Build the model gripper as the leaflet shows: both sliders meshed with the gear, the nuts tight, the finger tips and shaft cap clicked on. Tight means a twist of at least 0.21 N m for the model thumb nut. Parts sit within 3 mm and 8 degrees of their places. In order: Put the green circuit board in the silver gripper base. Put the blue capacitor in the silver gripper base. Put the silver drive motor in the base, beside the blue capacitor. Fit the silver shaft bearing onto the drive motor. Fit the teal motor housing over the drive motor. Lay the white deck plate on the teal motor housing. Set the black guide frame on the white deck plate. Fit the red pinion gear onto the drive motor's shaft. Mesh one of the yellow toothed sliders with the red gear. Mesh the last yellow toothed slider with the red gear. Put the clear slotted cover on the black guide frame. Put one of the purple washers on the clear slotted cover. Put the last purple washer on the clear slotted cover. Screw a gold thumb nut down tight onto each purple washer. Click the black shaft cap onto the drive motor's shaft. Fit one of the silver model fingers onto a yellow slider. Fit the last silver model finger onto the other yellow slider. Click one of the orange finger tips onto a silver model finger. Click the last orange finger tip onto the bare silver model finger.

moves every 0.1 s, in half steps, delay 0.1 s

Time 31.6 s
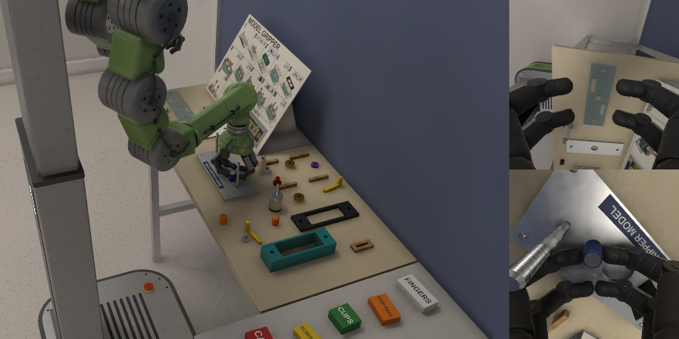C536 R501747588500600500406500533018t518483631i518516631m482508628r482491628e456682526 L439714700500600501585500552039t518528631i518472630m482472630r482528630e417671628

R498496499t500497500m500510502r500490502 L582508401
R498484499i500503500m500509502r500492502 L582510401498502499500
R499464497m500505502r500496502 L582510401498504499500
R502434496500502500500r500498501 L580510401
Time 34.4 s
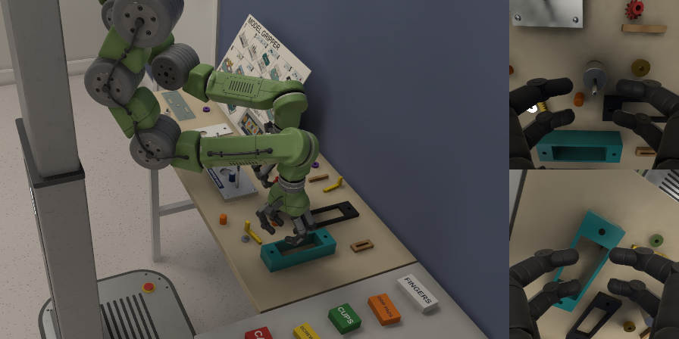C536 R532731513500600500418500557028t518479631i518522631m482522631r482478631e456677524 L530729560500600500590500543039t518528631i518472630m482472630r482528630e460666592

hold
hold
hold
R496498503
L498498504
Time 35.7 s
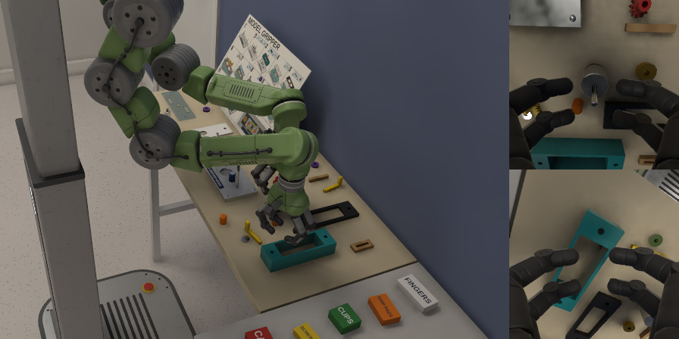C536 R532731513500600500418500557028t518479631i518522631m482522631r482478631e456677524 L530736560499600500590501543039t518528631i518472630m482472630r482528630e460667592

L497548501
L497532501
L497520501t500498500i500503500m500503500r500498500
L497508501t500492500i500508500m500508500r500492500
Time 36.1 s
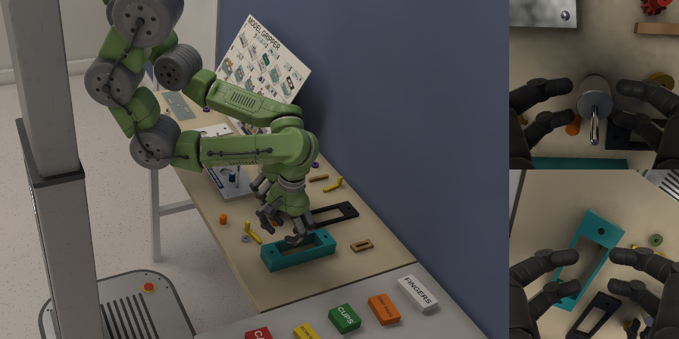C536 R532731513500600500418500557028t518479631i518522631m482522631r482478631e456677524 L530745560499600500590501543039t518528631i518472630m482472630r482528630e461666591

L497504501t500489500i500512500m500512500r500488500
Lt500490500i500512500m500512500r500488500
Lt500493500i500507500m500507500r500490500
Lt500506500i500501500m500502500r500495500
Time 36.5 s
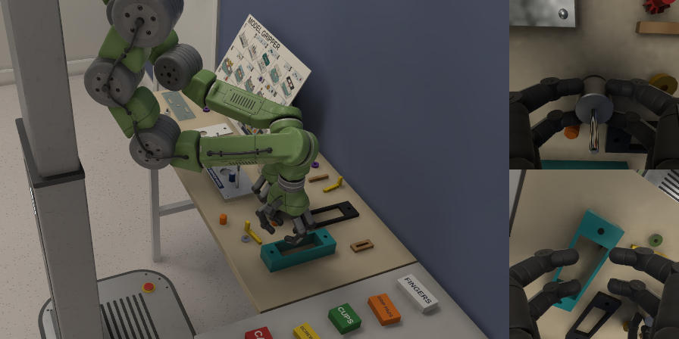C536 R532731513500600500418500557028t518479631i518522631m482522631r482478631e456677524 L530746560500600500590500543017t518517631i518483631m482484631r482516631e461666591

Lt500504498i500505497m500505497r500496497
Lt500500497i500509495m500509495r500492495
Lt500494496i500513493m500512493r500489493
Lm500511494r500487493
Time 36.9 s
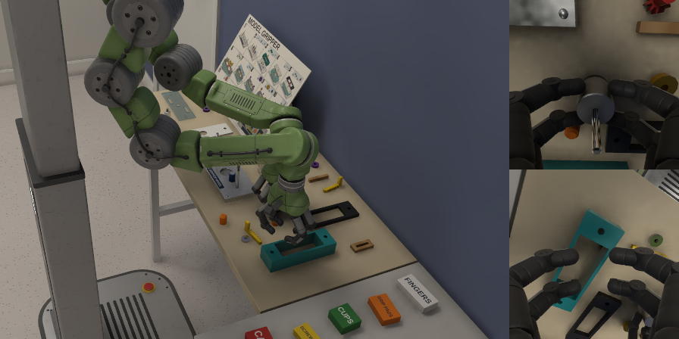C536 R532731513500600500418500557028t518479631i518522631m482522631r482478631e456677524 L530746560500600500590500543018t518519629i518484630m482486630r482517631e461666591

Lt500498499i500508496m500507496r500491495
hold
L497494501
L496480503
L497460505
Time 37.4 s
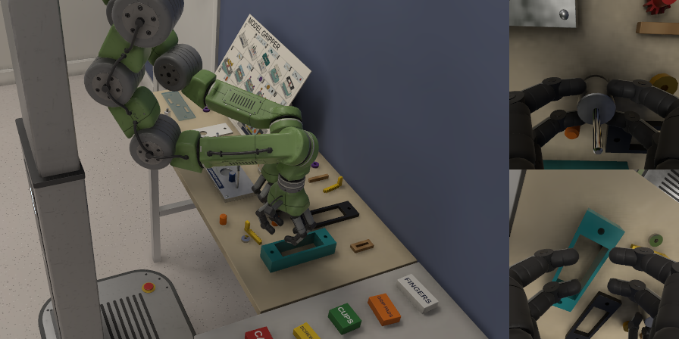C536 R532731513500600500418500557028t518479631i518522631m482522631r482478631e456677524 L530746560500600500590500543018t518519629i518484630m482486630r482517631e461667591

L492430521
L481412544t500497499i500510495m500508496r500489494
L464426576t500496498i500511494m500509495r500488493
L448456601i500512494m500510495r500487493
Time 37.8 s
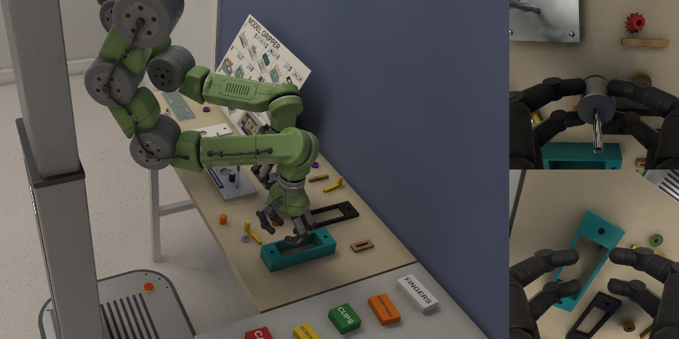C536 R532731513500600500418500557028t518479631i518522631m482522631r482478631e456677524 L528732566501600499590500543018t519519629i518485630m482486630r482517631e456670595

L428478605
L410486592
L392498570502500501500i500512493m500510494
L386512550
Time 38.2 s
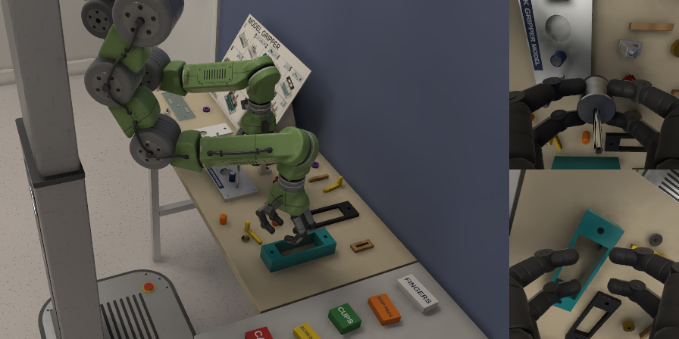C536 R532731513500600500418500557028t518479631i518522631m482522631r482478631e456677524 L512727586501600499590499543018t519519629i518485631m482486630r482517631e440677605

L410538531
L445558518
L473554510
L489536504
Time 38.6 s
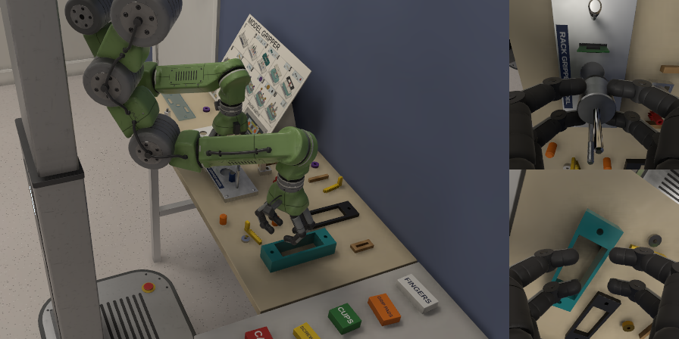C536 R531730513500600500418500557028t518479631i518522631m482522631r482478631e456677524 L496736592501600500590499543018t519519629i518485631m482486630r482517631e422682611

L497518501
hold
hold
hold
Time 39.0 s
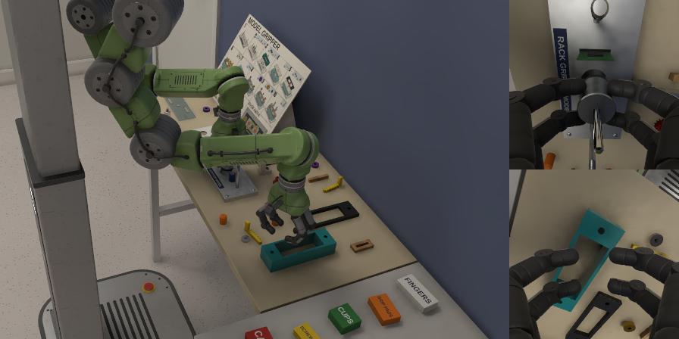C536 R532731513500600500418500557028t518479631i518522631m482522631r482478631e456677524 L496739593500600500590500543018t519519629i518485631m482486630r482517631e420683611

hold
L496506500
L496512500503500499500
L496512500
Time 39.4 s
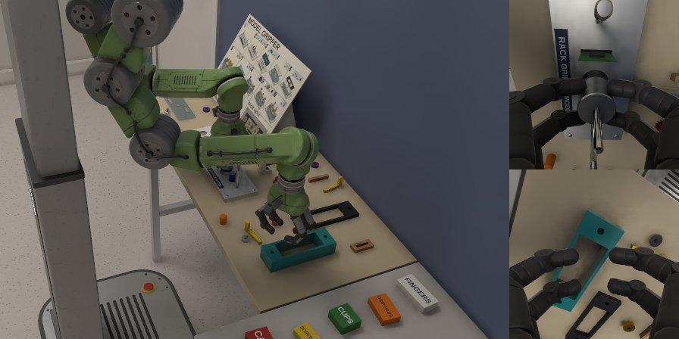C536 R532731513500600500418500557028t518479631i518522631m482522631r482478631e456677524 L495740593500600500590500543018t519519629i518485631m482486630r482517631e420683611

L497508501
L497506501
L497504501
L498504499
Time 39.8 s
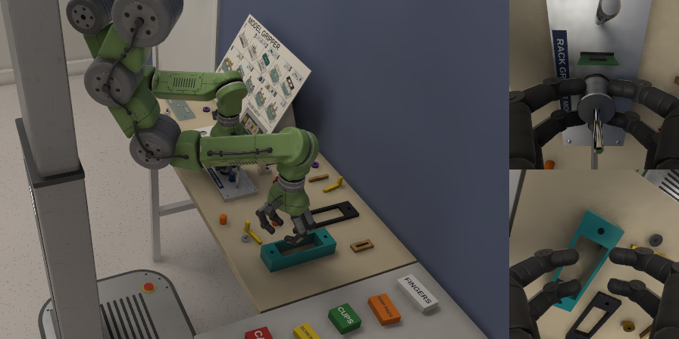C536 R532731513500600500418500557028t518479631i518522631m482522631r482478631e456677524 L495743593501600501590499543018t519519629i518485631m482486630r482517631e420683611

L498504499
L498504499
L499504502
hold
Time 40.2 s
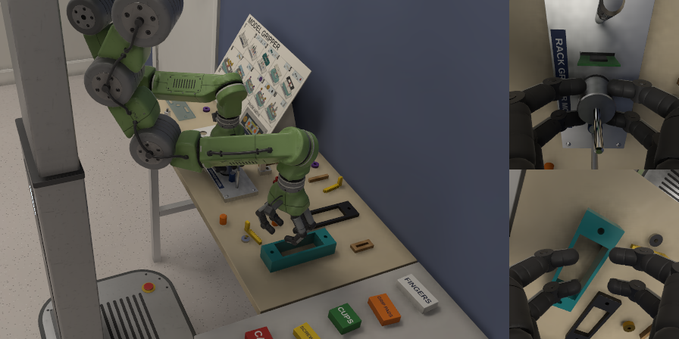C536 R532731513500600500418500557028t518479631i518522631m482522631r482478631e456677524 L495744592501600501590499543018t519519629i518485631m482487630r482517631e420683611

L497500501
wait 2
L497502501i500509495m500507496r500490495
L497504501t500499500i500503499m500503499r500496499
Lt500501500i500499500m500499500r500501500
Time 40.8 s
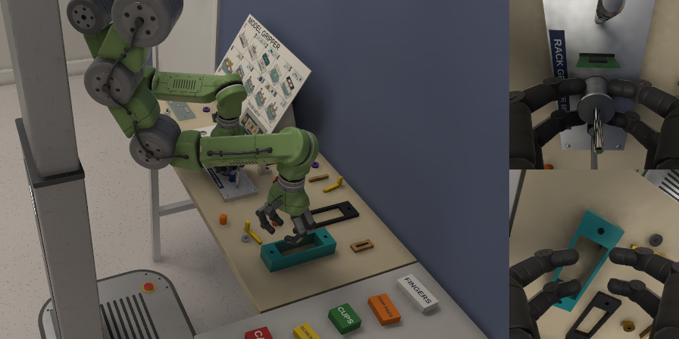C536 R532731513500600500418500557028t518479631i518522631m482522631r482478631e456677524 L495745593501600501590499543018t519519629i518485631m482486630r482517631e420683611

L498500499t500502500
Lt500502500i500498500m500498500r500502500
Lt500503500i500497500m500497500r500503500
Lt500505500i500492500m500492500r500506500
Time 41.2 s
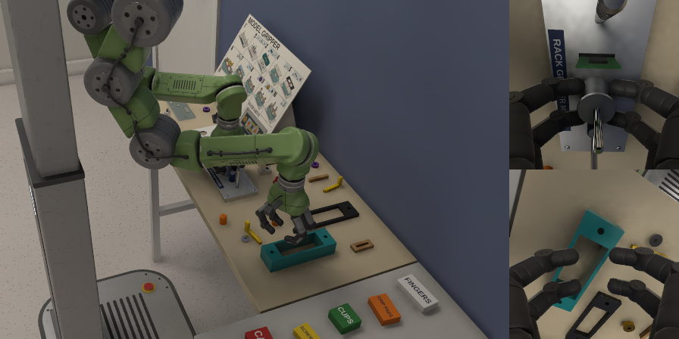C536 R532731513500600500418500557028t518479631i518522631m482522631r482478631e456677524 L495745593501600501590499543022t519521629i518483631m482485630r482519631e420683611

L497496501t500504501i500492500m500491500r500506500
L497484501t500502501
L497468501500504500500t500500501i500498500
L499440497500518500500r500501499
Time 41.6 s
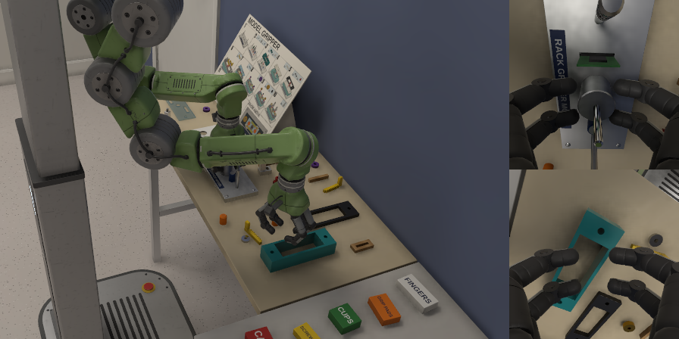C536 R532731513500600500418500557028t518479631i518522631m482522631r482478631e456677524 L495743593501600501590499543034t519525630i518475631m482476630r482525631e420683611

L500418487500538500500t500494500i500503499m500503500r500496499
L504416460500560500500t500497500i500502499m500501500r500498499
L508430431502578501500t500495499i500506498m500505499r500494498
L513458407501588503500t500498500i500504500m500503500r500497500
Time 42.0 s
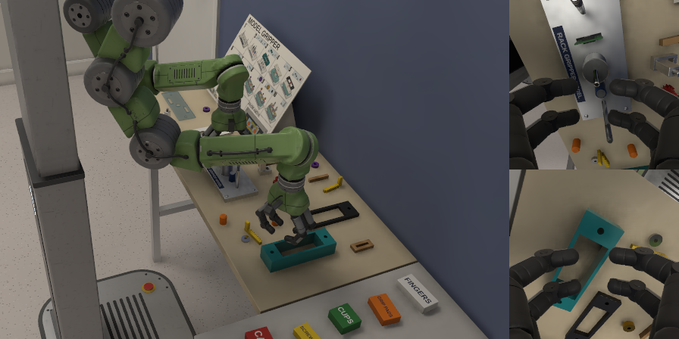C536 R532731513500600500418500557028t518479631i518522631m482522631r482478631e456677524 L496728587502600501599498512028t519521630i518477630m482477630r482523630e422681610

L516486397499592502500t500499499i500504499m500504499r500496499
L516510397499590502500t500501501i500500501m500501501r500499501
L513528407499584502500t500500499i500502500m500503500r500498500
L508548437497566501500t500496498i500507497m500507497r500493497
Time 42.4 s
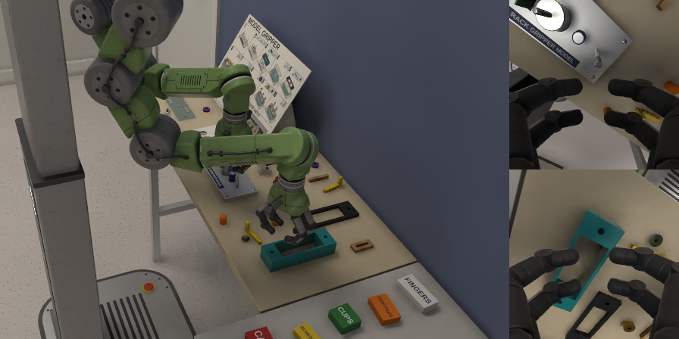C536 R532731513500600500418500557028t518479631i518522631m482522631r482478631e456677524 L499726566500600501586500449023t519520630i518481630m482481630r482519630e431677603

L501558470498548499500t500499501i500500501m500499501r500501501
L497550492498530499500t500501501m500497501
L498532499496516498500i500496502r500504502
L497514501496506498500
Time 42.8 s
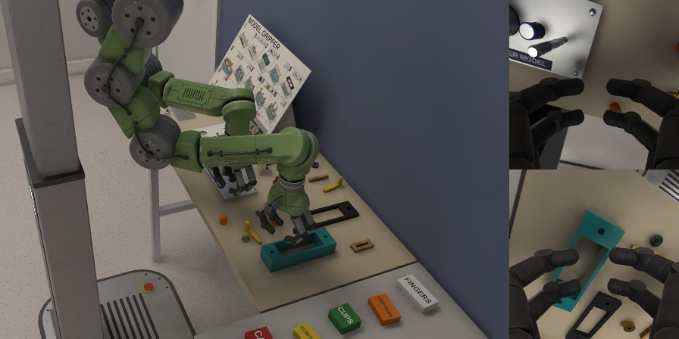C536 R532731513500600500418500557028t518479631i518522631m482522631r482478631e456677524 L500736560499600501566501425021t519519630i518482630m482482630r482519631e435677599

L497504501
hold
hold
B500499500
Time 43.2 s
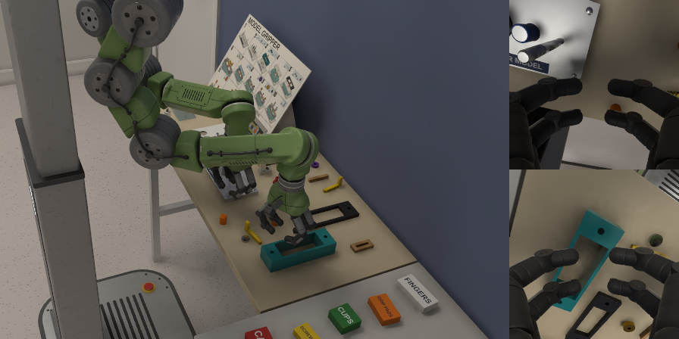C536 R532731513500600500418500557028t518479631i518522631m482522631r482478631e456677524 L500737560500600500565500424023t519520630i518481631m482481630r482519631e434678600

B498493500
B495481500
B492468500
B490457500
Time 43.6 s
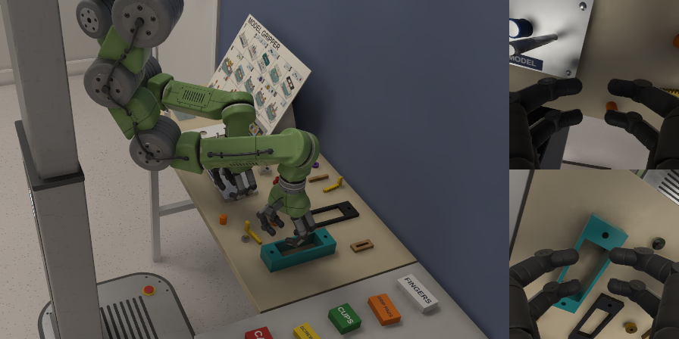C536 R532730510500600499418501557028t518479631i518522631m482522631r482478631e456677520 L501737556500600499565499424023t519520630i518481631m482481630r482519631e435678597

B489451500
B488449500
B488453500
B490460501
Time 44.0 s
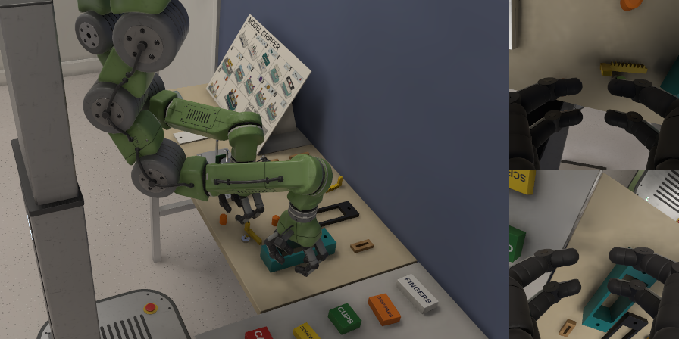C536 R537731487500600500418500557028t518479631i518522631m482522631r482478631e461677501 L506738533500600500565500424023t519520630i518481631m482481630r482519631e439678577

B493471501
B497485500
hold
hold
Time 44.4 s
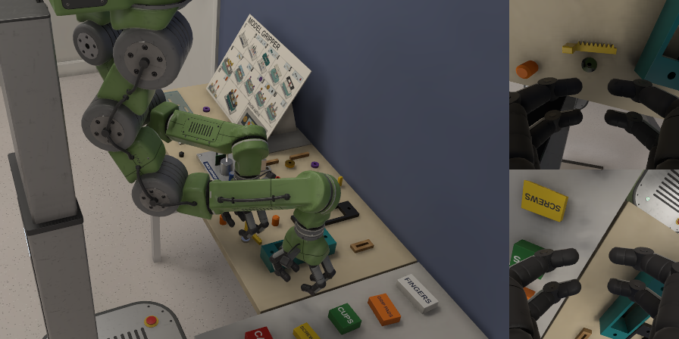C536 R539731477500600500417500556028t518479631i518522631m482522631r482478631e463677488 L508737523500600500565500424023t519520630i518481631m482481630r482519631e441678564

hold
hold
hold
hold
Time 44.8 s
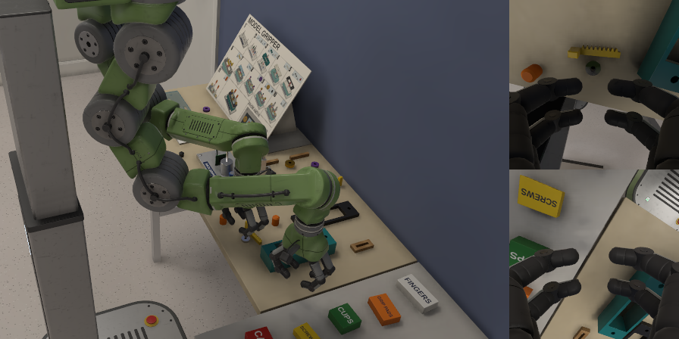C536 R539730478500600500417500556028t518479631i518522631m482522631r482478631e463677488 L508737525500600499565499424023t519520630i518481631m482481630r482519631e442678565

hold
hold
hold
L497492505
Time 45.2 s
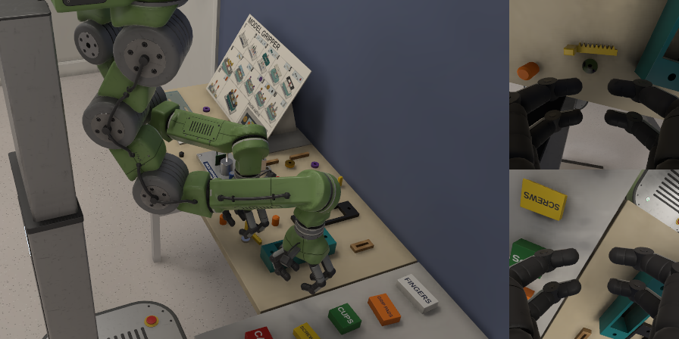C536 R539731477500600500417500557028t518479631i518522631m482522631r482478631e463677488 L508737524500600500565500424023t519520630i518481631m482481630r482519631e442678564

L497490505
L497510507
L497536507
L497540505
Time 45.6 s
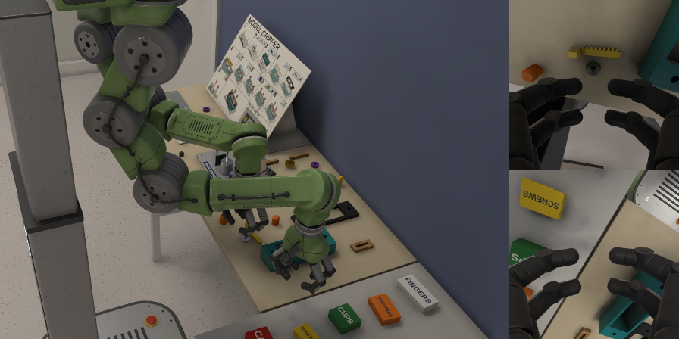C536 R539731478500600500417500556028t518479631i518522631m482522631r482478631e463677488 L507739525500600500565500424023t519520630i518481631m482481630r482519631e441678565

L496526503
hold
L497502501
hold
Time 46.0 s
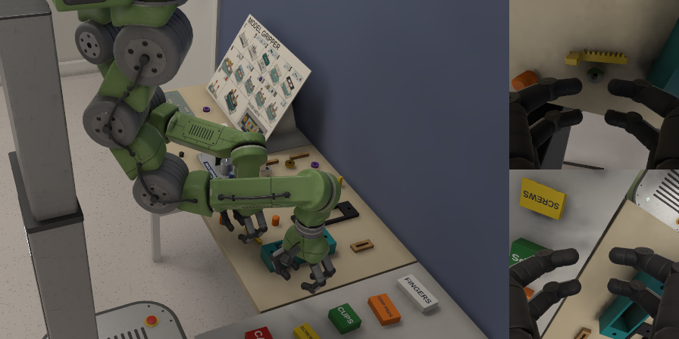C536 R539731478500600500417500556028t518479631i518522631m482522631r482478631e463677488 L507744526500600500565500424023t519520630i518481631m482481630r482519631e441679565

hold
L496508498
L493520497
L493530497
L496532498
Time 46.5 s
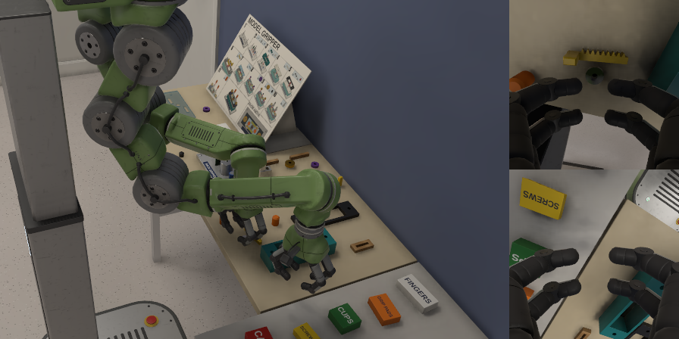C536 R539731478500600500417500556028t518479631i518522631m482522631r482478631e463677488 L507746525500600500565500424023t519520630i518481631m482481630r482519631e441679565

L497526501
L497516501t500496500i500503500m500502500r500497500
L497506501t500494500i500505500m500505500r500495500
L497502501i500505500r500495500
